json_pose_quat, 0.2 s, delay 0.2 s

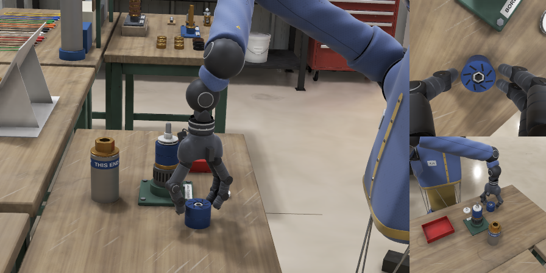R 614 264 56, 0 0 -100, -79 -61 0, 69, tips 0 -46 176, 15 45 178, -15 46 178. Camera 491 1727 750, 7 -94 -34, -99 -9 5
{"arm": {"position": [0.614, 0.264, 0.056], "rotation": [0.000, -0.898, 0.441, 0.000], "gripper": 0.069, "thumb": [0.000, -0.046, 0.176], "index": [0.015, 0.045, 0.178], "middle": [-0.015, 0.046, 0.178]}}

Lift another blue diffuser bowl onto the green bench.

{"arm": {"position": [0.630, 0.241, 0.137], "gripper": 0.071, "thumb": [0.000, -0.048, 0.176], "index": [0.015, 0.046, 0.178], "middle": [-0.015, 0.047, 0.178]}}
